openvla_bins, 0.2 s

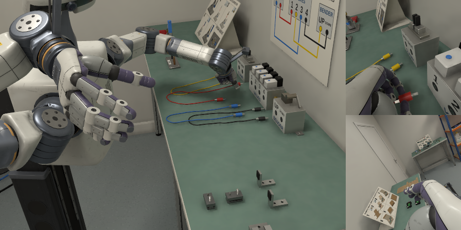R -48 -23 508, 94 33 -2, -17 44 -88, 96, tips 15 -12 123, 21 106 124, 4 106 125, -13 107 122, -28 104 102. L 265 -117 1568, 47 73 49, 14 49 -86, 2, tips 18 -33 106, 19 -57 108, 7 -43 68, -10 -40 60, -21 -40 54. Base. Camera 734, -7 -86 -50

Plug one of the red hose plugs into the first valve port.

128 128 128 128 128 128 255 128 128 128 128 128 128 128 128 128 128 128 128 128 128 128 135 129 127 127 127 127 0 128 128 128 128 128 128 128 128 127 128 128 127 128 128 127 128 128 128
